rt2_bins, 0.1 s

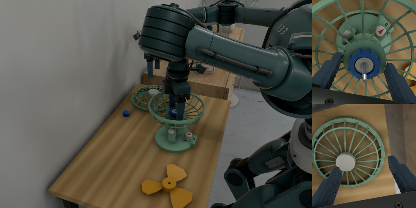R 574 -96 117, 0 0 -100, 14 -99 0, 74. L 367 138 124, -1 0 -100, -67 74 1, 69. Base. Camera 93 811 633, 38 -74 -56, -88 -47 1

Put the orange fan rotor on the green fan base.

0 128 128 128 128 128 128 83 128 128 129 128 126 165 151 128 128 128
